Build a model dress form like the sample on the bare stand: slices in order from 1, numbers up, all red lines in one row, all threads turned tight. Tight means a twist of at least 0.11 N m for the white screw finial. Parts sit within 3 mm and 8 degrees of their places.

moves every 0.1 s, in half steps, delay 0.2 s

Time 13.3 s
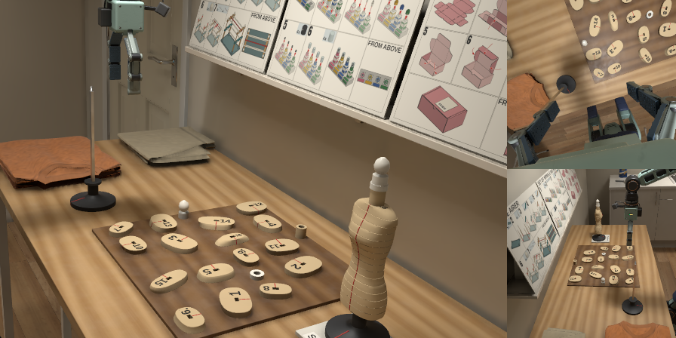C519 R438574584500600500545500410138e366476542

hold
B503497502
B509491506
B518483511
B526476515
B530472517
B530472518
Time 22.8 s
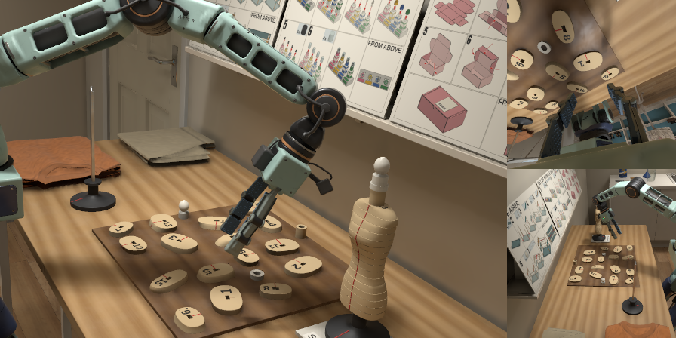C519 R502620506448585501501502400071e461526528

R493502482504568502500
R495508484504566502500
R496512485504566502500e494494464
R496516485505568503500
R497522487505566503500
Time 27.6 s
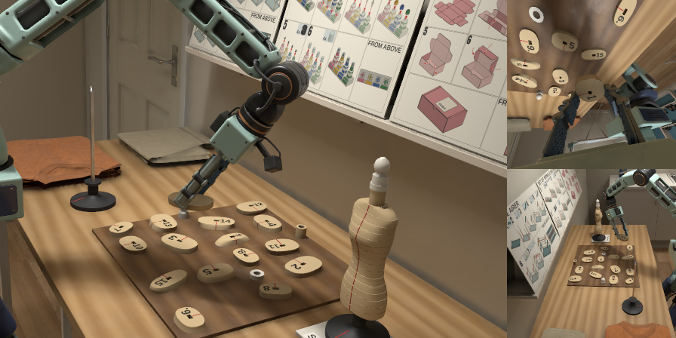C519 R479605527444582514475500403056e443502537

R444448558500434503500
R444450558500434503500
R444452561500434503500
R444456561501436502500
R444456561501434502500
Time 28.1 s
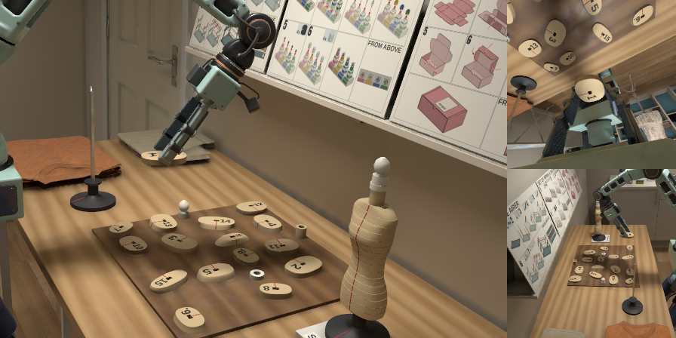C519 R465590543446581478538499407056e424490547

R443458562498434501500
R443462562498436501500
R443466562500436503500
R443466562500436503500
R441468567500434500500
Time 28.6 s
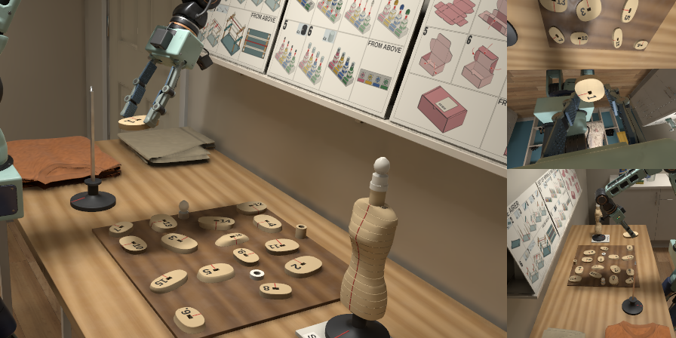C519 R449579560470581450585499447056e405482549

R439472568500434500500
R439476568498436501500
R439478571500436503500
R437484572501440502500
R433490573501444502500
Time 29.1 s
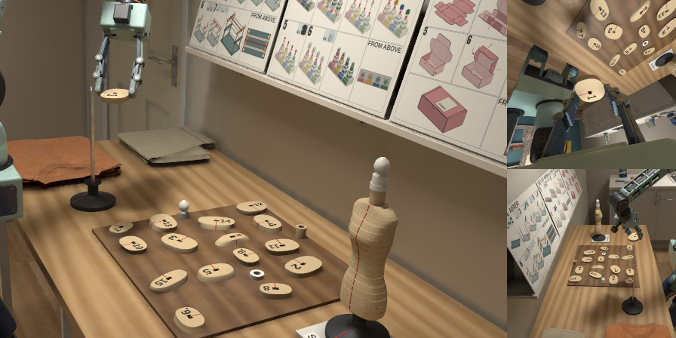C519 R433571579505580441600500508056e392478548

R439500568500456500500
R447508561500468500500
R460512546500482503500
R473510530501492502500
R484506515
